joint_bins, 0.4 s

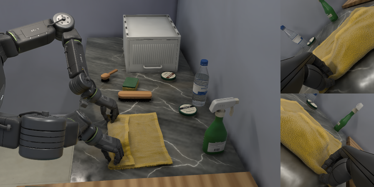R joints 103 35 -127 121 -143 64 -72, 500 -115 776, 8 0 -100, 100 -3 8, 9, tips 13 26 105, 18 48 106, 3 48 105, -11 45 102, -23 47 92. L joints 101 37 -125 119 36 -62 103, 506 114 776, 8 -1 -100, -100 3 -8, 4, tips 13 -30 105, 18 -47 106, 3 -47 105, -11 -43 102, -23 -44 92. Torso joints 596. Base. Camera 456 -920 1530, 14 84 -52, 99 -15 2

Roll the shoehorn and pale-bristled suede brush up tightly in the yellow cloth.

137 129 131 125 148 123 116 0 128 127 128 127 128 128 128 124 128 128 125 128 128 124 128 137 127 131 125 148 131 116 0 128 127 128 127 127 128 128 132 128 128 131 128 128 129 128 128 128 128 128
